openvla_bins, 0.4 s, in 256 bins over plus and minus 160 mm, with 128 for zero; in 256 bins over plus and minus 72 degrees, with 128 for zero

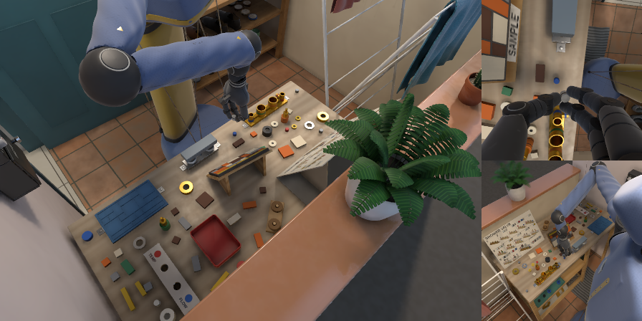R -21 -179 1202, -5 51 86, -66 -66 36, 2, tips 0 -12 176, 15 18 177, -15 7 177. Base. Camera 1009, 1 -55 -84

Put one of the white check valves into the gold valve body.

175 107 154 128 128 127 0 128 128 128 128 128 128 128 128 128 128 128 128
